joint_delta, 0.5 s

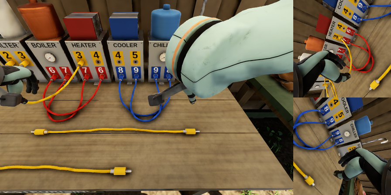R joints 149 58 -104 125 116 -104 121, 491 -117 153, 5 -35 -94, 100 -1 5, 22, tips 13 22 104, 18 57 105, 4 57 105. L joints 113 101 -73 135 104 -104 87, 491 321 151, 5 34 -94, -100 0 -5, 22, tips 13 -22 104, 18 -57 105, 3 -57 105. Torso joints 110. Base. Head 0 27. Camera 252 1 388, 70 0 -72, 0 -100 0

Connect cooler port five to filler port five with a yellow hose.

R492499500493494503493500t500500501 L496493497492495503497501t500500500i500500500 B471500503 E500500
